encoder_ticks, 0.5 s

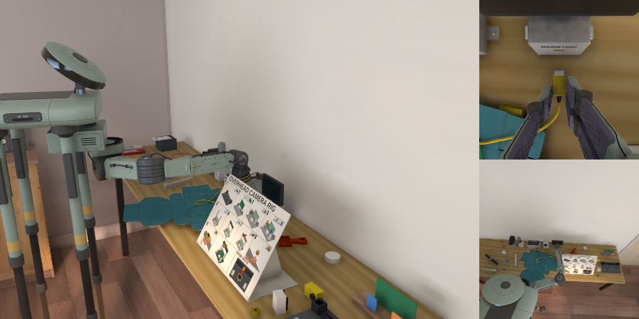R joints 68 102 -94 96 98 -67 -165, 798 -161 53, 30 8 -95, 23 -97 -1, 18. Torso joints 580. Base. Camera 363 -1717 796, 22 92 -31, 97 -24 0
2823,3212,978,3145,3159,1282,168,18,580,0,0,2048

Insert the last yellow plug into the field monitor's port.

2803,3209,974,3121,3156,1281,165,0,581,0,0,2048
